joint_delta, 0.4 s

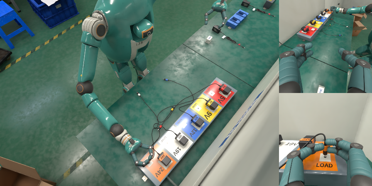R joints 24 48 -15 65 -141 -14 -82, 647 -496 890, 100 2 2, 2 -100 8, 3, tips 0 -11 129, 12 8 130, -12 10 131. L joints -1 84 13 100 -40 67 -161, 400 360 1044, 30 -81 -50, -94 -35 0, 68, tips 0 43 145, 12 -42 146, -12 -42 146. Torso joints 479. Base. Camera 745 -630 1841, -37 34 -86, 72 69 -3

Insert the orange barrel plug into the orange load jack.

R513496482473497481507497t500521485i500484489m500481488 L500500500500500500500501t500500500i500500500m500500500
